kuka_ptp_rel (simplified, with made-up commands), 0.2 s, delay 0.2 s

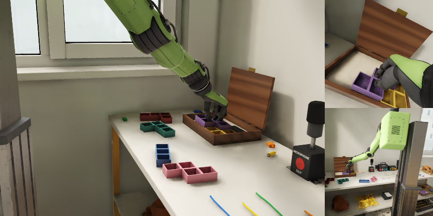R joints 20 33 40 -39 72, 485 -573 801, 17 4 -98, 27 -96 1, 2, tips 15 39 125, 24 55 126, 6 56 125, -10 42 56. Torso joints 838. Base. Camera -696 -394 1154, 97 0 -25, 1 -100 2

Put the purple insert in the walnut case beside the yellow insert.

PTP_REL {A1 0.64, A2 -0.35, A3 -1.83, A4 1.29, A5 -0.36}
GRIP(0.0)
SET_index({index_x -0.2, index_y -1.0, index_z -0.1})
SET_ring({ring_x 0.0, ring_y 1.0, ring_z 0.1})
